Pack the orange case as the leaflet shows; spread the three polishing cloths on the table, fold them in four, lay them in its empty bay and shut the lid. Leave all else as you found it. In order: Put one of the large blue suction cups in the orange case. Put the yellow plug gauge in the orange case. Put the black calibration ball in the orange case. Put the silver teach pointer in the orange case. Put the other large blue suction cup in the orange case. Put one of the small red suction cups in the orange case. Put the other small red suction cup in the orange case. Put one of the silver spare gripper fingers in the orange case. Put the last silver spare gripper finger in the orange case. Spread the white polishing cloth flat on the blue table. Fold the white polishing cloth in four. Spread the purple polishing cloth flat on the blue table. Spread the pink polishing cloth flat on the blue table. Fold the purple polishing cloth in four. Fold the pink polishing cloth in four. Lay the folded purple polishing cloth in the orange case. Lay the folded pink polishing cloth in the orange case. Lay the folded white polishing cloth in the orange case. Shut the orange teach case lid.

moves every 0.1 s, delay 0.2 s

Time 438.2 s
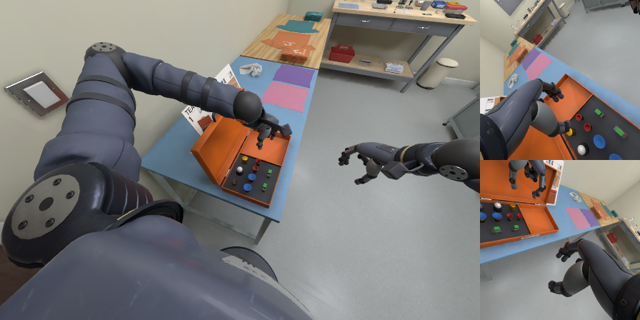C555 R582606315499600500477500597052t515513624i524581625m506580626r490540566l478539559e630550223 L521610350500600500436500423050t515486624i523421625m507421625r490460566l479461560e427547344 E532554

L499494507500502500500
L500498502500501500500
L500500500
hold
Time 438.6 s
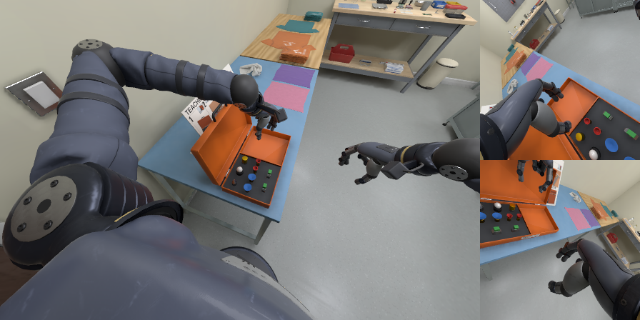C555 R582606315499600500477500597052t515513624i524581625m506580626r490540566l478539559e630550223 L520606355500600500432500426052t515486624i523420625m507419625r490460566l479461560e423545343 E532554

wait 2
B500500496
B500500490
B500500481
B500500473
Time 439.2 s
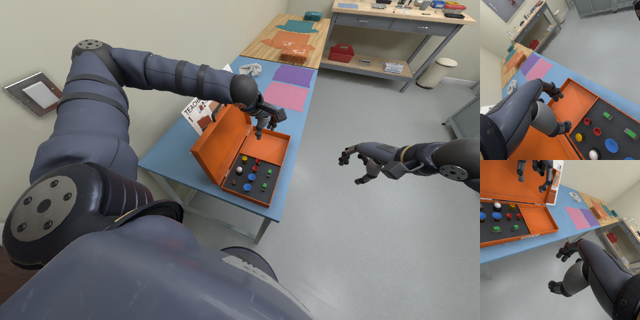C555 R582606315499600500477500597052t515513624i524581625m506580626r490540566l478539559e630550223 L520606355501600500432500427052t515486624i523420625m507419625r490460566l479461560e422545342 E532554

R501500499 B500500466
L502500499 B500500459
R501500499 B500500453
B500500446
